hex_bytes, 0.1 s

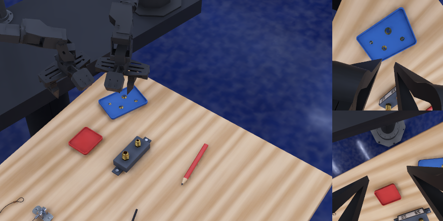R -268 1176 1096, -4 100 3, 74 1 67, 66. L -107 1194 1112, -2 100 -3, 98 1 -20, 22. Camera 1282, 1 75 66, 100 -2 0

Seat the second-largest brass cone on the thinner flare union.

8008008008008008000007EE7F682A7FB7F2809A9C
